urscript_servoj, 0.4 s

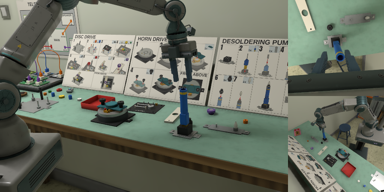R joints 33 40 -44 81 24 66 126, 339 -517 198, -4 -9 -99, -40 -91 10, 41. Torso joints 533. Base. Camera -769 -611 518, 93 19 -32, 18 -98 -8
servoj([0.5737, 0.6973, -0.7618, 1.4131, 0.4243, 1.1460, 2.1948])
rq_move(161)
set_torso([0.533])
set_base([0.000, 0.000, 0.0000])

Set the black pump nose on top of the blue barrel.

servoj([0.5631, 0.6564, -0.6120, 1.4481, 0.2187, 1.0099, 1.5390])
set_base([0.000, 0.000, 0.0001])
